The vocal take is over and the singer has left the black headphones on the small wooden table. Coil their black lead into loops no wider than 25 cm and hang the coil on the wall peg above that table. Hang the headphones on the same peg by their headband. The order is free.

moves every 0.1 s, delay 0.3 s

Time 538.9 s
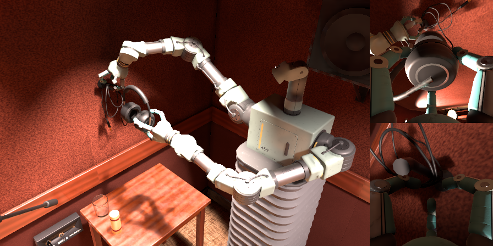C533 R411671604447579531434438542041t500472633i525514633m475514632e510631608 L458684539427495568497600504081t500549646i542476646m457476646e554698453

hold
hold
hold
hold
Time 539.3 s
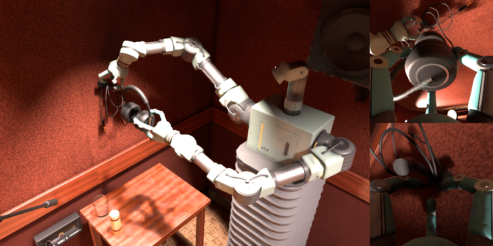C533 R411671604447579531434438542041t500472633i525514633m475514632e510631608 L458684539427495568497600504081t500549646i542476646m457476646e554698453

hold
hold
hold
hold
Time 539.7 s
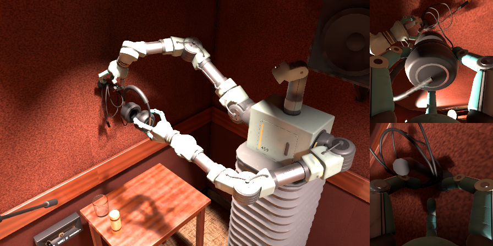C533 R411671604447579531434438542041t500472633i525514633m475514632e510631608 L458684539427495568497600504081t500549646i542476646m457476646e554698453

hold
hold
hold
hold
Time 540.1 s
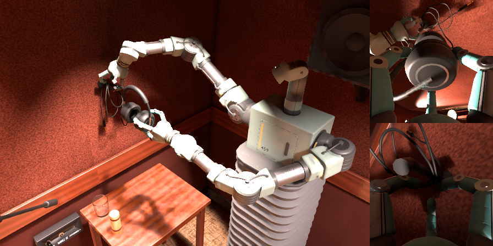C533 R411671604447579531434438542041t500472633i525514633m475514632e510631608 L458684539427495568497600504081t500549646i542476646m457476646e554698453

hold
hold
hold
hold
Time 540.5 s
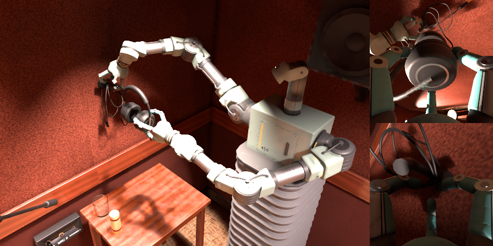C533 R411671604447579531434438542041t500472633i525514633m475514632e510631608 L458684539427495568497600504081t500549646i542476646m457476646e554698453

hold
hold
R510490498
R517481495
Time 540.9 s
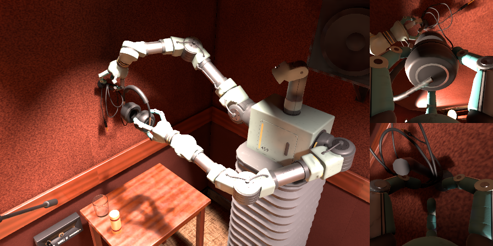C533 R411671604447579531434438542041t500472633i525514633m475514632e510631608 L458684539427495568497600504081t500549646i542476646m457476646e554698453

R526473493498500500500
R532473493494499501500
R538478495487498501500
R542485497480497501500
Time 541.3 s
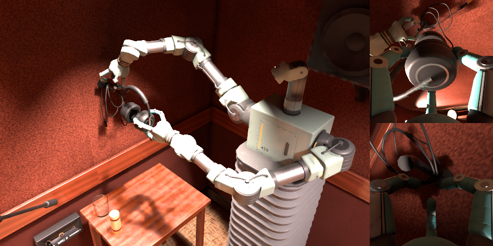C533 R414668603447579531434438542041t500472633i525514633m475514632e514627609 L458684539427495568497600504081t500549646i542476646m457476646e554698453

R545491496473496502500 L503498502
R547495492469495502500
R543499484468495502500e522546545
R538505475468495502500
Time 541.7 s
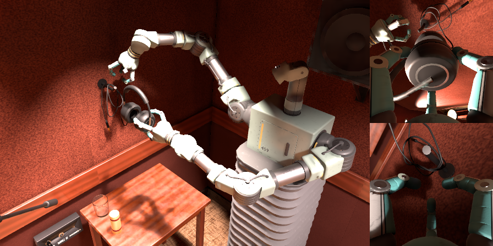C533 R427661600445582515433446551041t500472633i525514633m475514632e526630621 L458684538427495568496600504081t500549646i542476646m457476646e554698453

R529512464468495502500
R522516457468495502500
R517517457471495502500
R514515462475496502500
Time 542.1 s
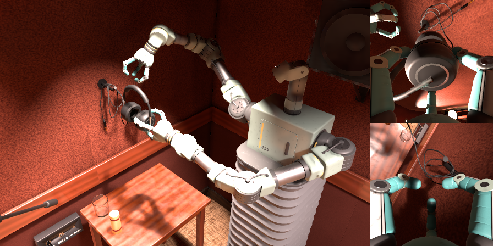C533 R442661593442578478431467565041t500472633i525514633m475514632e533648637 L458684539427495568496600504081t500549646i542476646m457476646e554697453

R512511471481497501500 Lt499477496i473515492
R509507480487498501500
R506502490493499501500
R504500496497499500500
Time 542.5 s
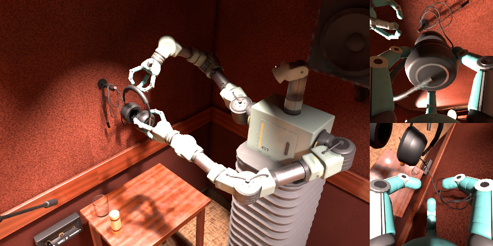C533 R447668577441563449428489569041t500472633i525514633m475514632e533666642 L458684539427495568497600504081t500549646i542476646m457476646e554697453

hold
hold
hold
hold
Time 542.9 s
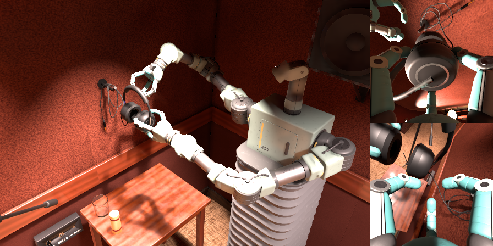C533 R449669573442558443427495569041t500472633i525514633m475514632e533669643 L458684539427495568497600504081t500549646i542477646m458477646e554698453

hold
Rt500499501i498499501m502499501
Rt500475509i493496503m507496503
Rt500476509
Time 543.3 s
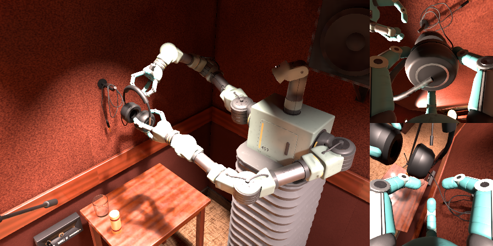C533 R448669573442558442427495568041t500472633i525514633m475514632e533669643 L458684539427495568497600504081t500549646i542477646m458477646e554698453

Rt500477507i493496503m507496503
Rt500482504i493496502m507496502
Rt500485503i493496502m507496502
Rt500490502i496498503m504497503
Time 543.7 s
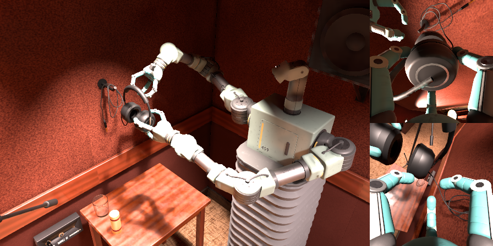C533 R449669573442558442427495568047t500450641i519511636m481511635e533669643 L458684539427495568497600504081t500549646i542477646m458477646e554698453

Rt500493501i499500503m501499503
Rt500495501i502501504m498501504
Rt500493501i503502504m497502504
Ri504502504m496502504
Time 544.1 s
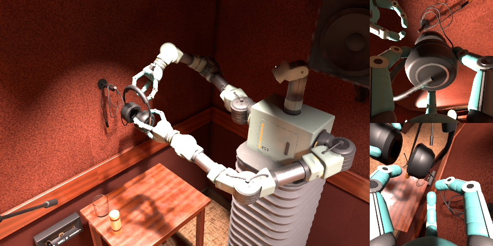C533 R448669573442558442427495568049t500433645i513508639m487507639e533669643 L458684539427495568497600504081t500549646i542477646m458477646e554698453

Ri504502504m496502504
Rt500498500i503502503m497502503
Rt500497500
Rm499501501
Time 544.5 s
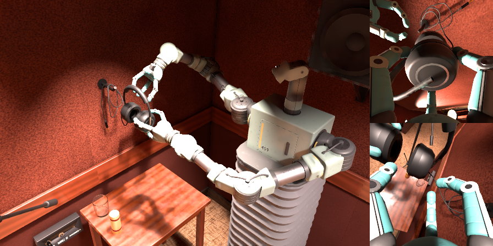C533 R449669573442558442427495568060t500426647i517510644m483510644e533669643 L458684539427495568497600504081t500549646i542477646m458477646e554698453

hold
hold
hold
hold
